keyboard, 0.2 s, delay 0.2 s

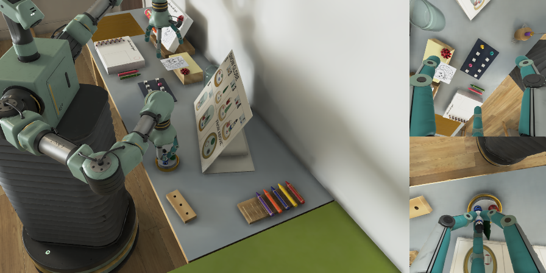R -116 895 869, 2 100 4, 22 -4 97, 7, tips 0 -10 146, 11 7 146, -10 7 146. L -154 704 1314, 0 100 0, -8 0 -100, 142, tips 0 82 147, 71 -41 147, -71 -41 147. Base. Camera 959, 2 68 74, 100 -3 0

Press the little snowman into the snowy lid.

R> f4
